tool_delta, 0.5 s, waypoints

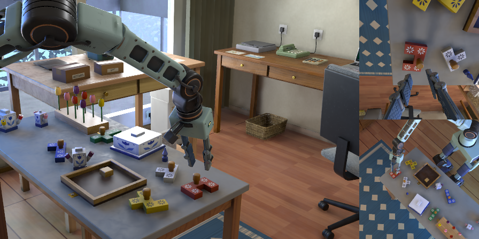R 66 511 1055, 18 91 38, -91 0 42, 36. Camera 602, 1 35 94, 100 -2 0

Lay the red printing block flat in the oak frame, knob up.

R519507540500500500500
